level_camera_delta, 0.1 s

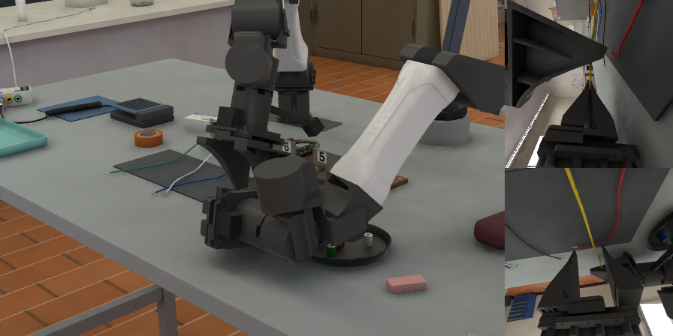R -14 441 1142, -21 92 -33, 75 -6 -66, 44. L -49 434 1097, -65 3 76, -13 98 -15, 1. Camera 1293, -1 33 94, 100 4 0

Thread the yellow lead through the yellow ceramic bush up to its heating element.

R510500498499498494500 L500500500500500500499
